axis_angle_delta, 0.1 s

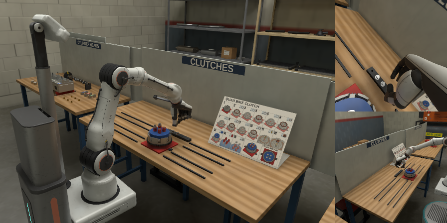R 675 142 86, 1 0 -100, 92 38 1, 8, tips 24 46 155, 25 88 157, 9 62 105, -14 57 94, -30 56 84. Base. Camera -380 -932 755, 62 69 -36, 75 -66 2

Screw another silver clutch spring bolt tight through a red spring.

position: 1.5 -0.2 -3.2; rotation: 0.19 -0.09 0.98 5.7; gripper: 0.8; thumb: 0.0 0.0 0.0; index: 0.0 0.0 0.0; middle: 0.0 0.0 0.0; ring: 0.0 0.0 -0.1; little: 0.0 0.1 -0.1
base: 0.0 0.0 0.0
